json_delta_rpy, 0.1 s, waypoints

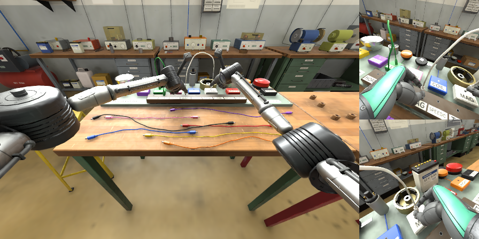R 846 -191 937, 57 43 -70, 61 -79 1, 2, tips 14 34 124, 16 57 125, 7 44 67, -10 41 59, -21 40 54. L 771 -24 935, 42 -57 -71, -79 -61 1, 1, tips 14 -34 124, 16 -56 126, 6 -44 67, -10 -42 59, -22 -40 54. Base. Head 0 27. Camera 190 0 1220, 77 0 -64, 0 -100 0

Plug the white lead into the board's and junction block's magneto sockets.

{"right": {"position": {"x": 0.4, "y": 0.0, "z": -5.7}, "rotation": {"roll": -0.4, "pitch": -0.4, "yaw": -0.4}, "grip": 0.01, "thumb": {"thumb_x": 0.8, "thumb_y": 3.6, "thumb_z": -1.0}, "index": {"index_x": 0.6, "index_y": -4.6, "index_z": -1.2}, "middle": {"middle_x": 0.0, "middle_y": 0.0, "middle_z": 0.1}, "ring": {"ring_x": -0.2, "ring_y": 0.7, "ring_z": -1.5}, "little": {"little_x": 0.3, "little_y": 0.2, "little_z": -0.3}}, "left": {"position": {"x": -0.6, "y": 0.3, "z": -5.2}, "rotation": {"roll": 0.4, "pitch": -0.2, "yaw": 0.1}, "grip": 0.00, "thumb": {"thumb_x": 0.8, "thumb_y": -4.5, "thumb_z": -1.2}, "index": {"index_x": 0.8, "index_y": 5.4, "index_z": -1.6}, "middle": {"middle_x": 0.0, "middle_y": 0.0, "middle_z": 0.1}, "ring": {"ring_x": -0.1, "ring_y": -0.1, "ring_z": -0.5}, "little": {"little_x": 0.5, "little_y": -0.1, "little_z": -0.4}}, "base": {"forward": -0.1, "left": 0.5, "turn_left": 0.0}}
